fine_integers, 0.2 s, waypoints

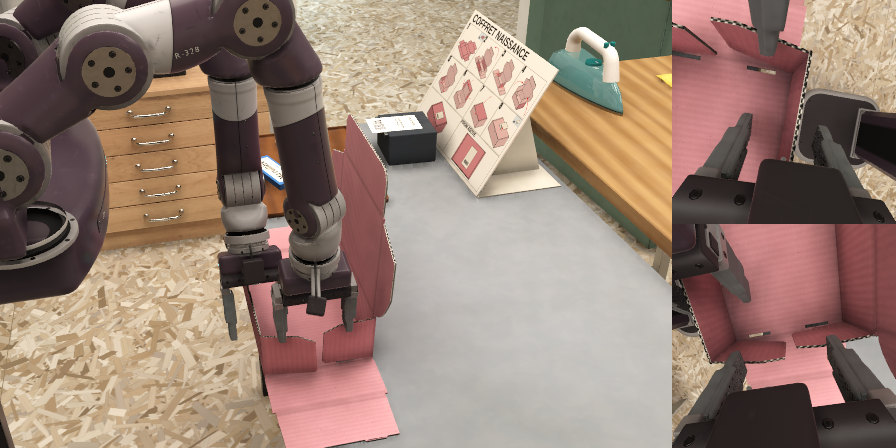R 415 -127 888, 1 17 -99, 100 -1 1, 89. L 341 -48 839, -1 -40 -92, -100 1 1, 67. Base. Camera 231 -1056 1632, 20 83 -52, 97 -24 -2
41549,-12739,88796,-21480,-21245,-1866,8876,34069,-4811,83919,19865,-20016,4053,6716,0,0,0

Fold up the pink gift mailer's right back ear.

41472,-12675,88054,-21467,-21214,-1725,8970,34592,836,84440,20237,-20374,3459,9116,-6,-11,-2
